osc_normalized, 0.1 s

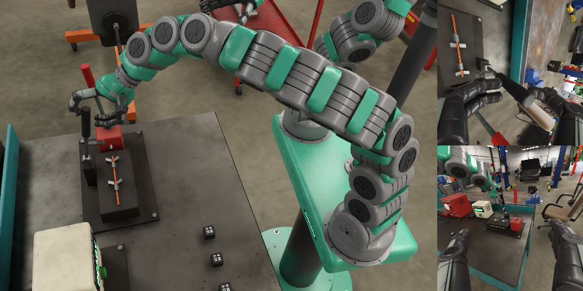R 344 -335 357, 86 44 -27, 44 -89 -5, 126, tips 0 -75 146, 12 74 147, -12 74 147. L 717 -72 258, 68 6 -73, 72 6 69, 37, tips 0 35 131, 12 -20 131, -12 -19 131. Camera 564 657 961, -16 -64 -75, -98 19 5

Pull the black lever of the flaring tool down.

[0.000, 0.000, 0.000, 0.000, 0.000, 0.000, -1.00, 0.000, 0.000, 0.000, 0.000, 0.000, 0.000, 0.000, 0.000, 0.000, -0.114, -0.014, -0.055, 0.015, -0.040, 0.001, 0.64, 0.000, 0.000, 0.000, 0.000, 0.009, 0.000, 0.000, 0.009, 0.000]
